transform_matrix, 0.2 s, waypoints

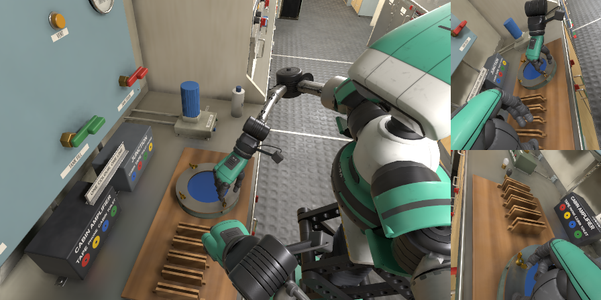R 401 -28 61, 0 0 -100, 65 76 0, 23, tips 15 21 124, 14 76 126, 6 43 74, -10 40 66, -21 39 59. L 365 255 219, 0 0 -100, -46 89 0, 25, tips 15 -27 124, 23 -67 126, 6 -68 125, -10 -40 66, -22 -39 59. Base. Camera 366 493 722, 8 -73 -68, -99 -14 4
right matrix: -0.762 0.648 0.001 0.401 0.648 0.762 -0.001 -0.028 -0.001 0.000 -1.000 0.061; gripper: 0.023; thumb: 0.015 0.021 0.124; index: 0.014 0.076 0.126; middle: 0.006 0.043 0.074; ring: -0.010 0.040 0.066; little: -0.021 0.039 0.059
left matrix: -0.886 -0.464 -0.003 0.365 -0.464 0.886 -0.001 0.255 0.003 0.001 -1.000 0.219; gripper: 0.025; thumb: 0.015 -0.027 0.124; index: 0.023 -0.067 0.126; middle: 0.006 -0.068 0.125; ring: -0.010 -0.040 0.066; little: -0.022 -0.039 0.059
base: 0.000 0.000 0.000

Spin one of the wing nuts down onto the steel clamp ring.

right matrix: -0.763 0.647 -0.003 0.392 0.647 0.763 -0.002 -0.029 0.001 -0.004 -1.000 0.061; gripper: 0.008; index: 0.015 0.066 0.124; middle: 0.006 0.044 0.074
left matrix: -0.886 -0.464 -0.003 0.364 -0.464 0.886 0.000 0.254 0.002 0.001 -1.000 0.220; index: 0.024 -0.067 0.125; ring: -0.010 -0.041 0.065; little: -0.021 -0.039 0.059
